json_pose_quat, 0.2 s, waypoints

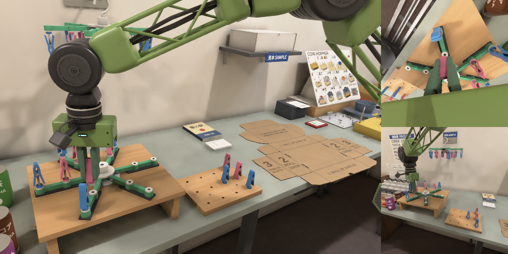R 997 234 147, 0 0 -100, 99 16 0, 12. Base. Camera 751 712 497, 8 -92 -40, -99 -11 7
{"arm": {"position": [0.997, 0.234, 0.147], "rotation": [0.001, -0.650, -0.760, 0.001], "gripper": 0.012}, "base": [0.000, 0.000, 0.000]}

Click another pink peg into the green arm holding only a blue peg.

{"arm": {"position": [0.997, 0.233, 0.145], "rotation": [0.001, -0.651, -0.759, 0.000], "gripper": 0.000}}
